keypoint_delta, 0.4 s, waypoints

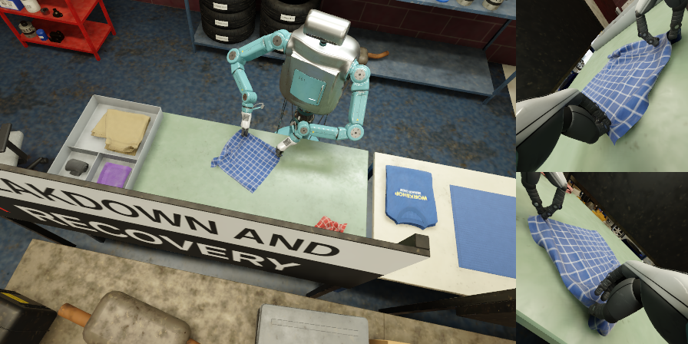R 3 1551 1082, -2 100 -10, -24 -10 -97, 18, tips 16 30 125, 21 63 126, 4 63 126. L 210 1554 940, -10 99 -7, 81 12 57, 0, tips 16 -49 121, 22 -56 126, 4 -49 122. Base. Camera 1585, 4 89 46, 100 -5 0

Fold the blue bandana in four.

R494478494507501530498502492t500490500i500510500m500510500 Lt504476486i497524488m500505498 B500500500
